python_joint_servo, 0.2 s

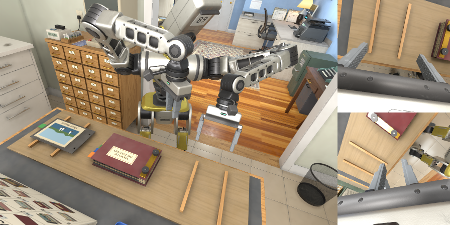R joints 139 12 -116 86 -41 84 -54, 406 -22 261, 0 0 -100, -91 -41 0, 35. L joints 131 43 -121 117 -82 58 45, 456 134 168, 39 -18 -90, -42 -91 0, 110. Torso joints 374. Base. Camera 912 -96 626, -80 10 -59, 6 99 9
right.servo_j([2.421, 0.204, -2.027, 1.500, -0.724, 1.472, -0.940])
right.gripper.move(0.035)
left.servo_j([2.290, 0.757, -2.111, 2.040, -1.436, 1.018, 0.786])
left.gripper.move(0.110)
torso.move(0.374)
base.move(0.000, 0.000, 0.000)

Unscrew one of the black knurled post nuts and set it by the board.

right.servo_j([2.475, 0.190, -2.146, 1.557, -0.658, 1.370, -0.534])
left.servo_j([2.291, 0.757, -2.110, 2.039, -1.433, 1.020, 0.784])
